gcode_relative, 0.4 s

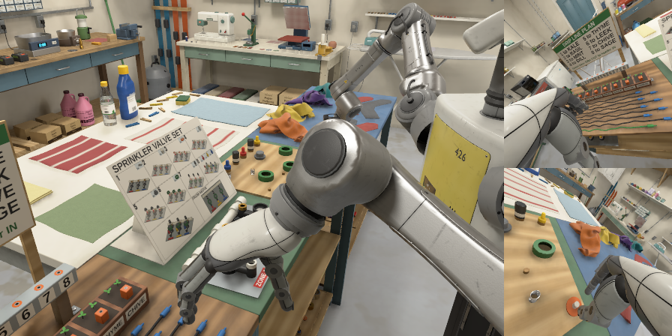R 190 -763 905, 0 0 -100, 19 -98 0, 12, tips 15 30 134, 16 71 136, 7 47 80, -11 43 72. L 560 333 1179, 0 0 -100, -100 0 0, 104, tips 9 10 133, 25 -112 135, 7 -113 135, -11 -113 131. Base. Camera 560 716 1567, -4 -89 -46, -100 4 1

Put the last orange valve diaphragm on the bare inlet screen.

T1 G91 G1 X1.2 Y-0.3 Z-30.1 A-0.3 B0.4 C0.0 S12.5
T2 G91 G1 X0.4 Y-0.3 Z-0.1
